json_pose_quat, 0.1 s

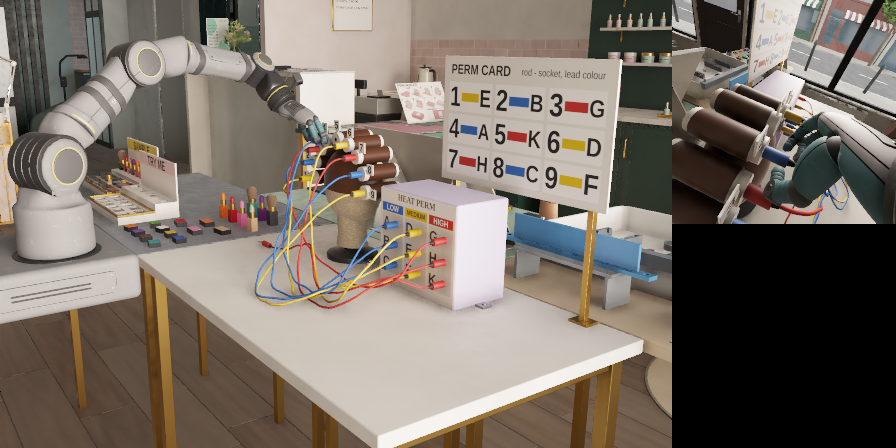R 646 53 261, 47 -2 -88, -7 -100 -1, 12, tips 13 22 90, 14 57 91, 6 36 59. Base. Camera -204 -1298 486, 53 81 -25, 83 -55 0
{"arm": {"position": [0.646, 0.053, 0.261], "rotation": [0.005, 0.970, -0.033, 0.241], "gripper": 0.012, "thumb": [0.013, 0.022, 0.090], "index": [0.014, 0.057, 0.091], "middle": [0.006, 0.036, 0.059]}, "base": [0.000, 0.000, 0.000]}

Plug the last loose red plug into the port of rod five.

{"arm": {"position": [0.614, 0.061, 0.285], "rotation": [-0.004, 0.971, 0.003, 0.241], "thumb": [0.014, 0.022, 0.090], "middle": [0.006, 0.036, 0.061]}}
